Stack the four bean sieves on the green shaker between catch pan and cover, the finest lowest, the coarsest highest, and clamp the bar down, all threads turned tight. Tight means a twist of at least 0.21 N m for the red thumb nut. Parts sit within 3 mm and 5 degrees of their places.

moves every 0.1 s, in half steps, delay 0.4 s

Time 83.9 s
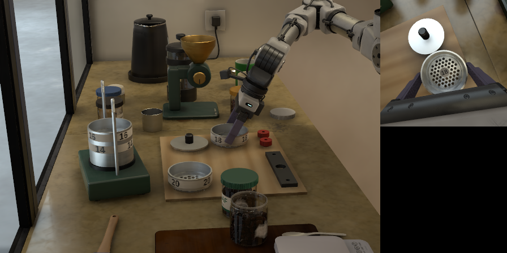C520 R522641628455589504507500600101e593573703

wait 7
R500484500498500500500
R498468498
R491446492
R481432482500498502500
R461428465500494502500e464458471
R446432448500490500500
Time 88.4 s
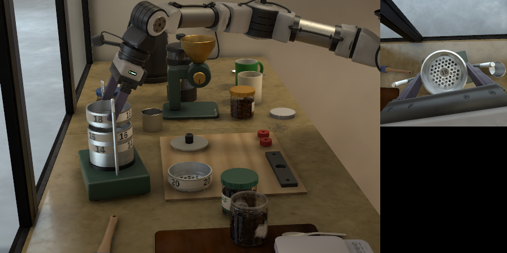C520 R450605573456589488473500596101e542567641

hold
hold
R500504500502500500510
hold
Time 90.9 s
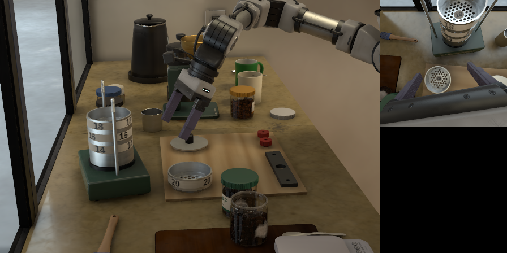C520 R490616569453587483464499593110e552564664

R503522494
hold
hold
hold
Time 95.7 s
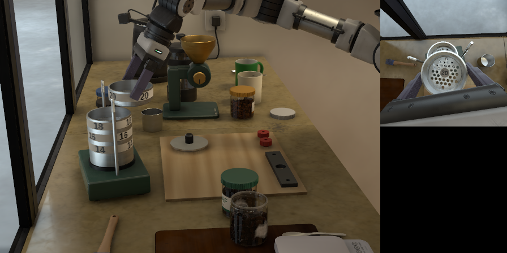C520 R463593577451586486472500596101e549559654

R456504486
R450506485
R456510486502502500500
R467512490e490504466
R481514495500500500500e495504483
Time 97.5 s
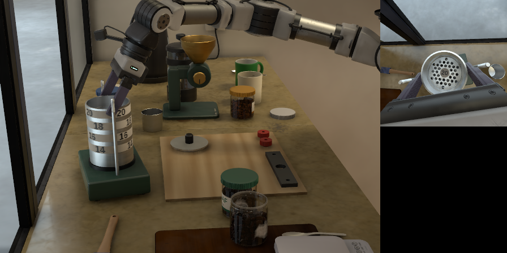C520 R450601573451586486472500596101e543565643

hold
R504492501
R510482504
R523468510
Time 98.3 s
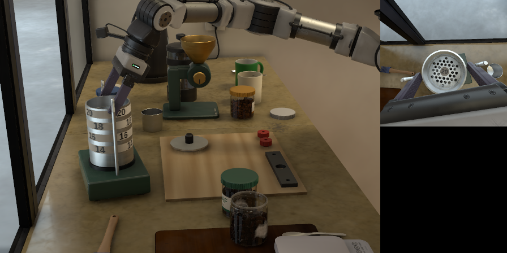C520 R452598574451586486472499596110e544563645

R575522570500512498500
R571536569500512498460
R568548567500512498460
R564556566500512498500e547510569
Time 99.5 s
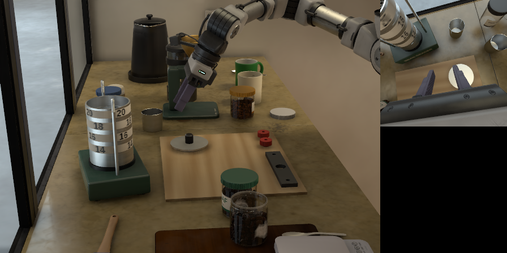C520 R492616611450587497494500600045e572563688

R508544522
R500528512
R499514504
hold
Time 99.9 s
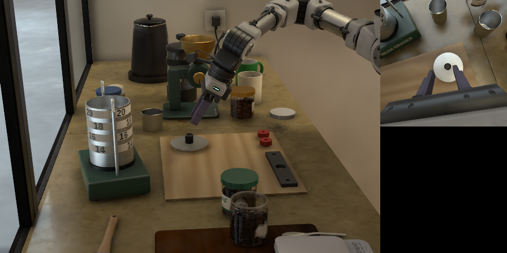C520 R500630621451587500501500600045e580569695

hold
R492506497
R485516495
R480524497
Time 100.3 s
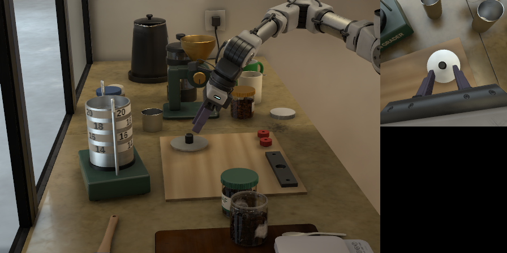C520 R500634623451587501501500600045e580571696

R482528499500500502500
R486526500
R490522500
R494512501
R498504500
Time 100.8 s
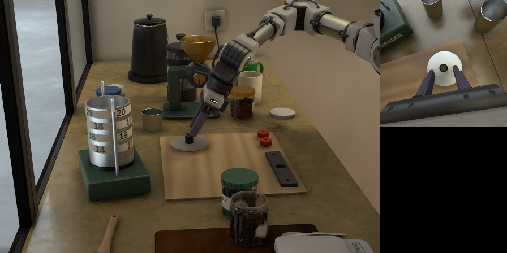C520 R496637622451587501501500600045e577574695

hold
R500500500500500500460
R500500500500500500460
R500500500500500500460
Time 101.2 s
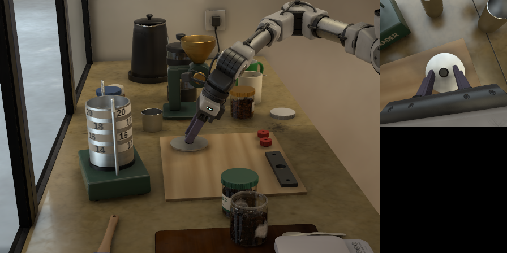C520 R494641622450587501501500600045e576576694

hold
R500500500500500500467
hold
hold
hold
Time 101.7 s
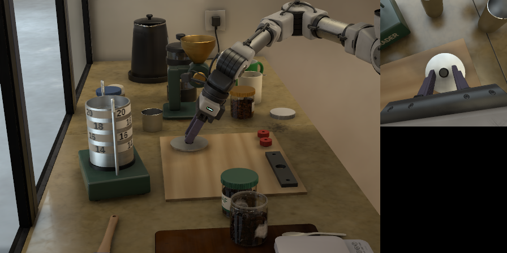C520 R494641622450587501501500600026e576576694

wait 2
R500484500
R498466500e504472499
R497440495e503458494
R494418487500498500500e498458489
R487406471500494500500e489458482
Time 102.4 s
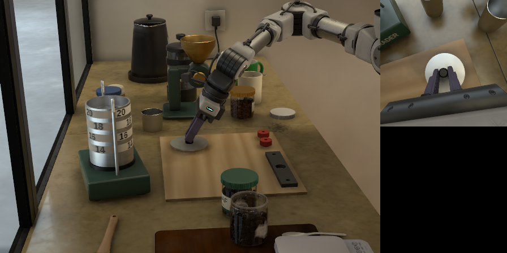C520 R494640622450587501501500600021e576575694

R479404456500490500500e479456472
R474406443500486500500e470458462
R471410436500486500500
R467416431500486500500
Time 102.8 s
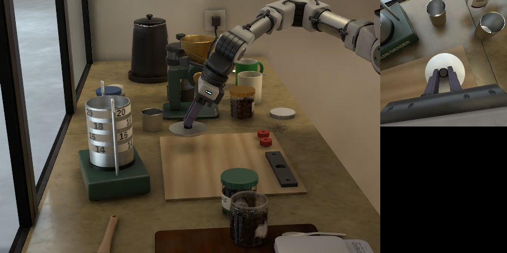C520 R493625619451587500499500600021e576567692

R464418429500486500500
R460422426500486500500e456470437
R456426425500486502500e453476431
R449434422502486502500e444502425
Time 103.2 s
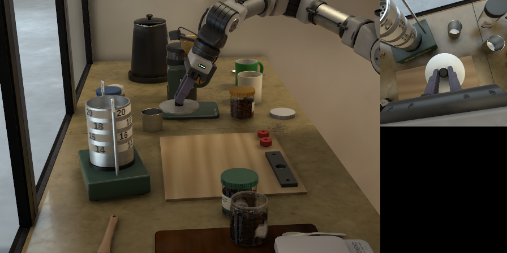C520 R487606606451587495489500599021e568559683

R442444423500486502500e443512421
R437464432500488500500e453506421
R437480444500492502500
R448494462500496502500
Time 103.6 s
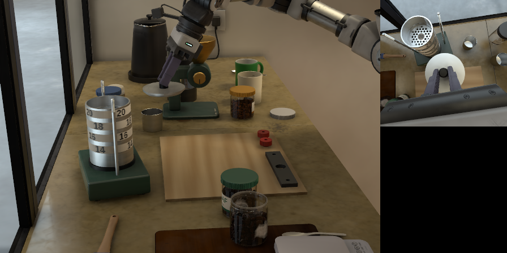C520 R478590590452587490479500598021e558556669

R461504479500498502500
R479506494
R492502501
hold
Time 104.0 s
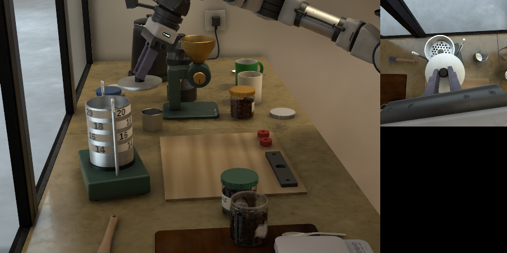C520 R467585578453587487473500596021e550557656

hold
R487500496
R471500491
R458502487
R450504485
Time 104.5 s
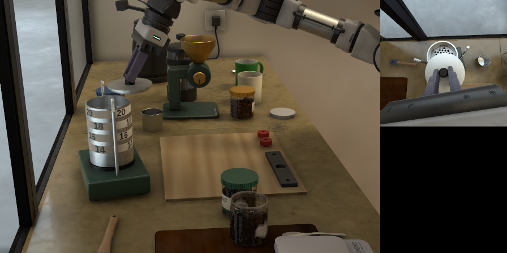C520 R463586577453587486472500596021e548558651

R456510486
R469514491e493502472
R483514495e496502487
R492514499
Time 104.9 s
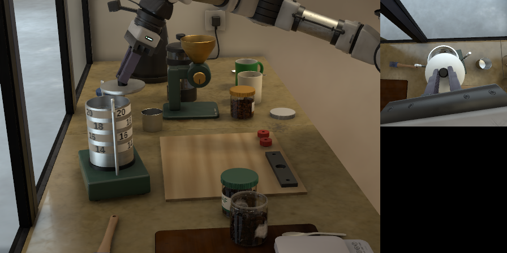C520 R456586575453587486472500596021e545560643

R498518500
R500518500
R500518500
R500516500
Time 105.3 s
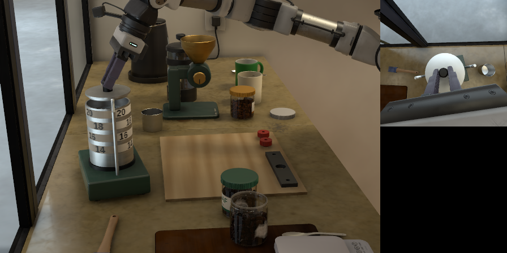C520 R450589573453587486472500596021e543561640

R500510500
hold
R502500500
hold
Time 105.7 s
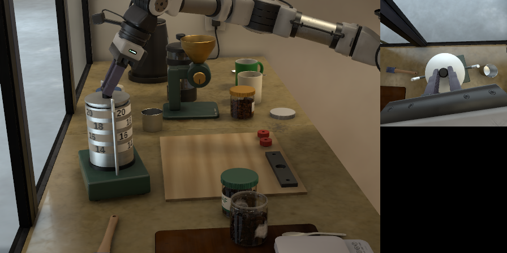C520 R450593573453587486472500596021e543564640

R500500502500500500523
hold
hold
R500500500
hold
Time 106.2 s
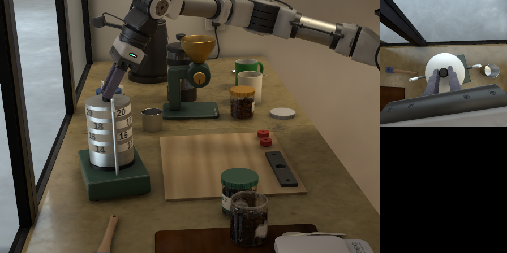C520 R450594573452587486472500596021e543564641

hold
R502498500
R508486501502500500500
R517472505
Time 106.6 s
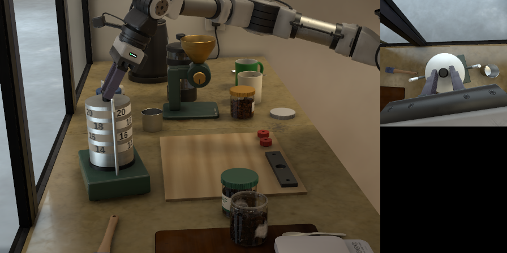C520 R450594573452587486472500596043e543564641

R539460509500502498500
R559458512500506498513e520466536
R575476513501518494500e524464539
R583500514501530492500e520470534
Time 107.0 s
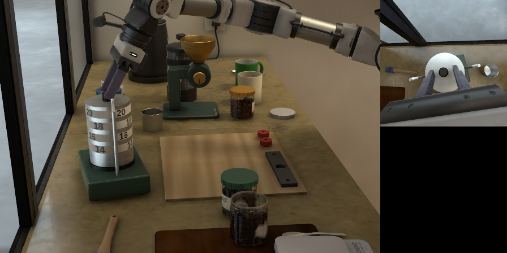C520 R450593573452587486472500596044e543563641

R581518512502536488500e516480525
R575526511502536488500e505500515
R571530510500538488500e496520510
R570534508500538488500e497518508
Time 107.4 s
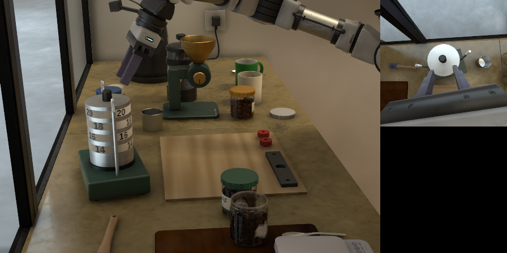C520 R464586576453588491481500598044e548556650

R568536508498538487500e501504506
R568538506498538487500
R566540505498538487500
R564542505498538489500e501506508
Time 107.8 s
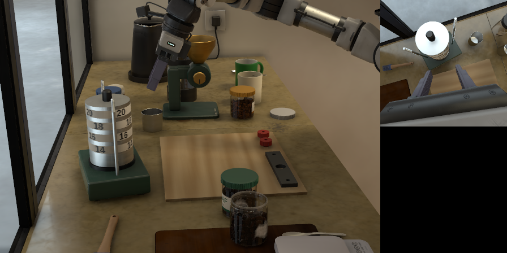C520 R479591578460591503508500600057e549557653

R564542505496538489500e506496511
R564540505496536489500e506498511
R564540505494536489500e504506513
R564542503494538489500
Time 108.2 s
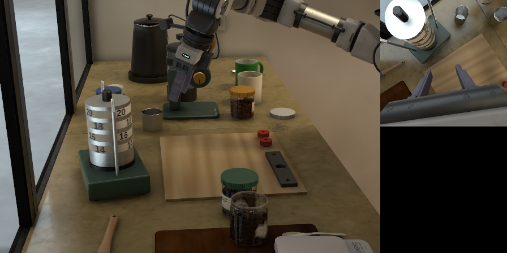C520 R492598579468594511531500595057e549558654

R564542503494538491500
R565540501493538491500
R565538501491538492500e505514519
R565538501491536492500e506512521
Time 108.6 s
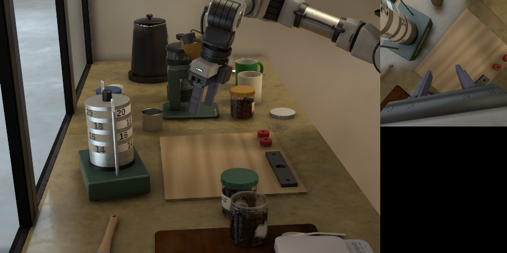C520 R505607581478597515555500583057e550558657

R564536503491536492500e508514524
R565538501491538492500
R565538501491538494500
R565538501489536494500
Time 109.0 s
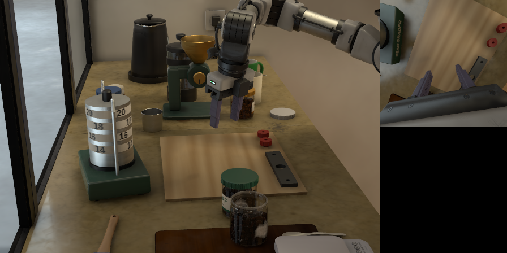C520 R521617581489599513578500562057e551562661

R563540501489536496500
R561542501490536496500
R559544500490534496500
R555546501492528499500
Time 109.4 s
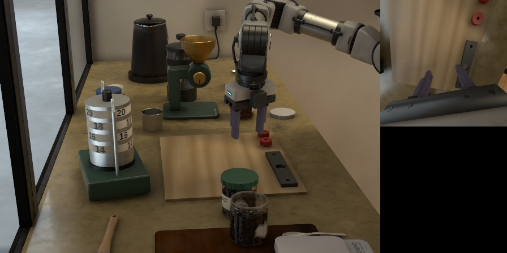C520 R534625581496600509592500539057e553567667

R542544501494518499500
R526536501
R512520500
hold
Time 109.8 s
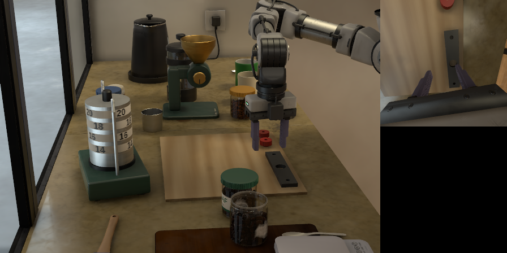C520 R545633582500600502599500517057e554571670

hold
hold
R498512500500502500500
R496524499500504500500
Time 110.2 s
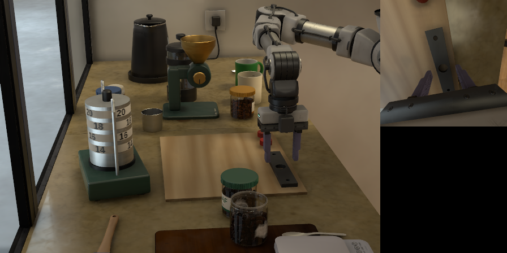C520 R552640582500600500600500509057e555575672

R496528499
R498522500
R500514500
hold
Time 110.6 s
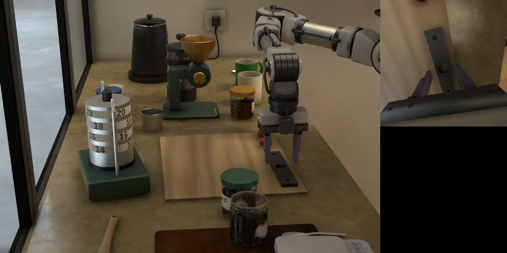C520 R551643582500600500600500508057e554577672

hold
R500500500500500500460
R500500500500500500460
R500500500500500500460
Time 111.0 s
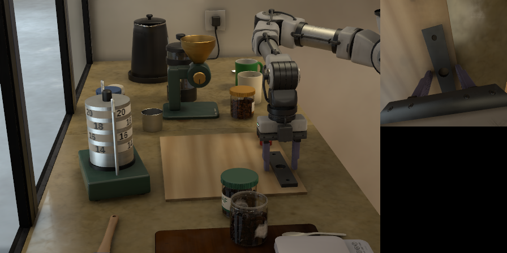C520 R551646582500600500600500507057e554579672

hold
R500500500500500500460
R500500500500500500490
R500500500500500500490
R500500500500500500490
hold
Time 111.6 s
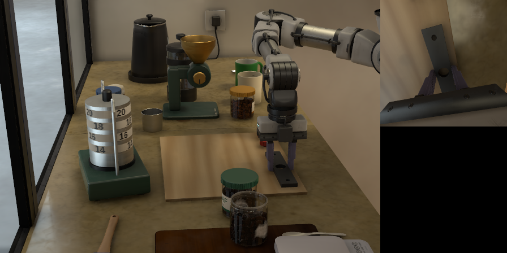C520 R551646582500600500600500507038e554579672

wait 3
R500484500
R498464502
R487442502
R475428502
R453418502500496500500
R437414501500494500500e502462490
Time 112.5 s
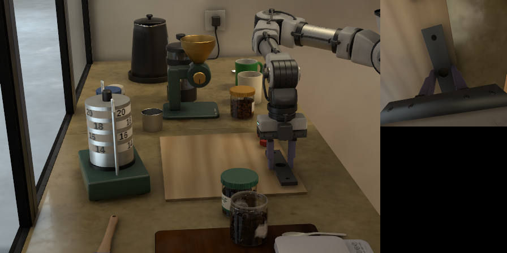C520 R551642582500600500600500507037e554577672

R425416501500492500500e500460488
R420420502500492500500
R418424504502492500500
R418426504502492502500
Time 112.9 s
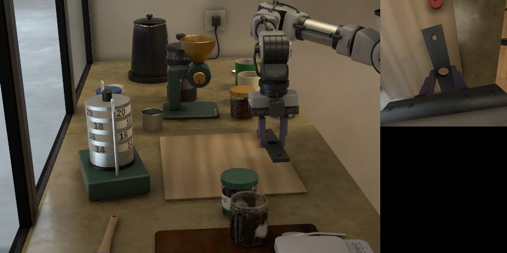C520 R542626582500600500600500510037e555570672

R416426504500492502500e493468472
R416426506500492502500
R413426507500492502500
R412432505500492500500
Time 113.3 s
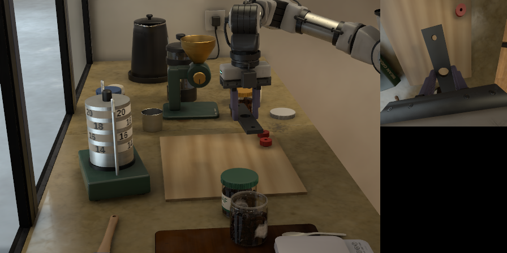C520 R525609583501600500599499516037e554565668

R406440502502492500500e481476444
R403448499502492502500e481474436
R407460498502494502500e481482434
R416474495502494502500e483490434
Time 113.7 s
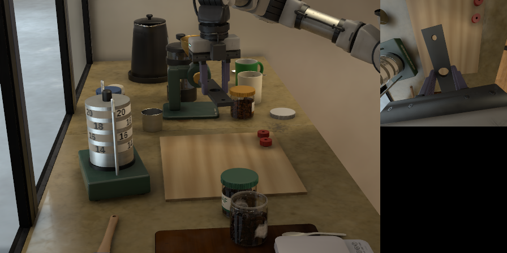C520 R507594584501600499598499522037e551559660

R434490495
R454500494
R476502496
hold
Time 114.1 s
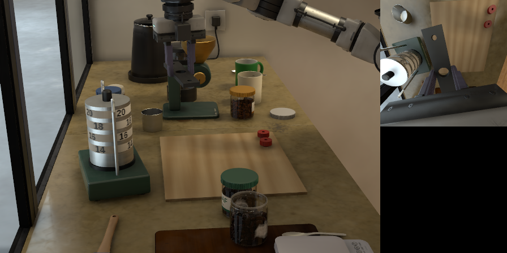C520 R488585583501600500596499527037e547555646

hold
hold
hold
R501500504 B500501500
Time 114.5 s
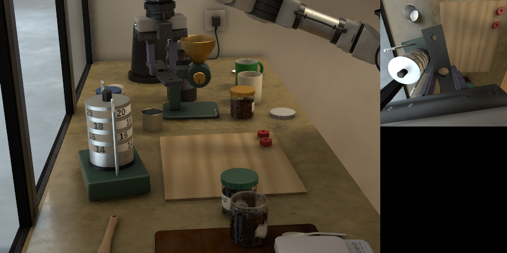C520 R482584583500600500596500528037e545556640

R503500507 B501502501
R503500509 B501504501
R504500511 B502505501
R505500517 B502507501
R507498519 B503508501
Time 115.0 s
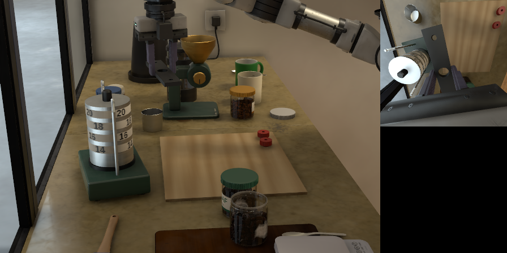C520 R482584583500600500596500528037e546556641

R508500522500502500500 B503509502
R510500524 B504510502
R509500528 B504511502
R511500528e511496528 B504512502
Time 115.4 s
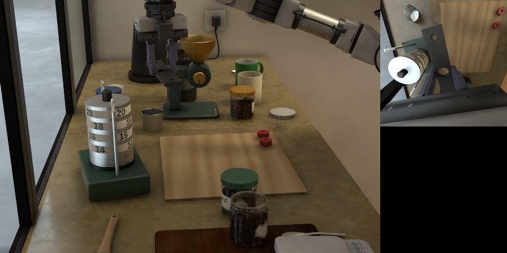C520 R482585583500600500596500528037e545556641

R513500531e513494531 B505513503
R512498535500502498500e514498533 B505514503
R512498535e514500533 B505515502
R513500537 B505515502
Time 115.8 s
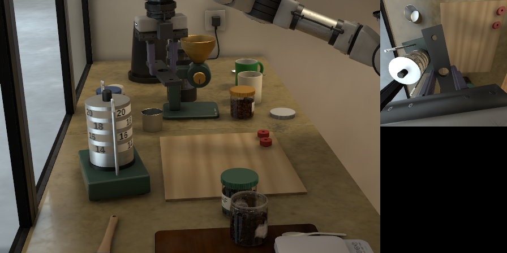C520 R482585583500600500596500528037e545556642

R515498538 B506515503
R515500538500502500500 B506516503
R513500539 B506516503
R513500539 B506517503
